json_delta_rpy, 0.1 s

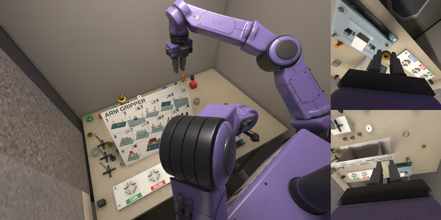R 590 -120 353, 0 0 -100, -18 -98 0, 21. L 296 -90 137, 17 6 -98, -33 94 0, 26. Base. Camera 160 250 747, 54 -35 -77, -60 -79 -7

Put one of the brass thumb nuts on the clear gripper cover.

{"left": {"position": {"x": -0.1, "y": 0.9, "z": -11.3}, "grip": 0.00}}
